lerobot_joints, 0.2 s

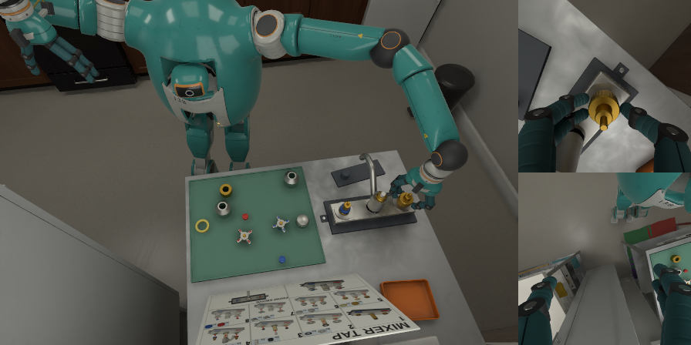R joints 120 86 -66 117 132 -110 -24, 289 -247 389, 0 0 -100, 0 100 0, 126, tips 0 -75 146, 12 74 147, -12 74 147. L joints 72 96 -91 61 -65 71 27, 370 685 76, 0 1 -100, 64 77 0, 41, tips 0 29 145, 12 -29 147, -12 -29 146. Torso joints 485. Base. Camera 795 306 877, -50 -7 -86, -13 99 -1
{"right_j1.pos": 120.1, "right_j2.pos": 86.4, "right_j3.pos": -65.6, "right_j4.pos": 116.9, "right_j5.pos": 131.5, "right_j6.pos": -109.6, "right_j7.pos": -23.7, "right_grip.pos": 100, "right_thumb_x.pos": 0.0, "right_thumb_y.pos": -74.9, "right_thumb_z.pos": 145.6, "right_index_x.pos": 11.5, "right_index_y.pos": 73.6, "right_index_z.pos": 146.7, "right_middle_x.pos": -11.5, "right_middle_y.pos": 73.7, "right_middle_z.pos": 146.7, "left_j1.pos": 71.8, "left_j2.pos": 95.7, "left_j3.pos": -90.7, "left_j4.pos": 60.8, "left_j5.pos": -64.7, "left_j6.pos": 71.4, "left_j7.pos": 26.7, "left_grip.pos": 33, "left_thumb_x.pos": 0.0, "left_thumb_y.pos": 29.4, "left_thumb_z.pos": 145.0, "left_index_x.pos": 11.5, "left_index_y.pos": -28.6, "left_index_z.pos": 146.5, "left_middle_x.pos": -11.5, "left_middle_y.pos": -28.8, "left_middle_z.pos": 146.2, "t1.pos": 485.4, "forward.pos": 0.0, "left.pos": 0.0, "turn_left.pos": 0.0}

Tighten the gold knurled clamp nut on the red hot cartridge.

{"right_j1.pos": 120.4, "right_j2.pos": 86.5, "right_j3.pos": -65.4, "right_j4.pos": 116.9, "right_j5.pos": 131.6, "right_j6.pos": -109.8, "right_j7.pos": -23.6, "right_grip.pos": 100, "right_thumb_x.pos": 0.0, "right_thumb_y.pos": -74.9, "right_thumb_z.pos": 145.6, "right_index_x.pos": 11.5, "right_index_y.pos": 73.6, "right_index_z.pos": 146.8, "right_middle_x.pos": -11.5, "right_middle_y.pos": 73.6, "right_middle_z.pos": 146.8, "left_j1.pos": 75.5, "left_j2.pos": 96.1, "left_j3.pos": -95.7, "left_j4.pos": 61.2, "left_j5.pos": -63.2, "left_j6.pos": 70.4, "left_j7.pos": 55.6, "left_grip.pos": 32, "left_thumb_x.pos": 0.0, "left_thumb_y.pos": 29.1, "left_thumb_z.pos": 145.0, "left_index_x.pos": 11.5, "left_index_y.pos": -28.4, "left_index_z.pos": 146.4, "left_middle_x.pos": -11.5, "left_middle_y.pos": -29.0, "left_middle_z.pos": 146.2, "t1.pos": 484.6, "forward.pos": 0.2, "left.pos": 0.0, "turn_left.pos": 0.0}
